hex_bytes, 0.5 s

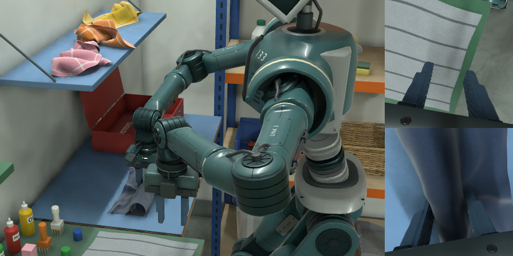R -121 785 1285, 0 100 0, -97 0 22, 39. L -43 677 981, -1 100 0, 98 1 -18, 40. Base. Camera 799, 0 42 91, 100 0 0

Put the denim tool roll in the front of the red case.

8048037FE7DD7F980BBFA800800800800800800A32800800800
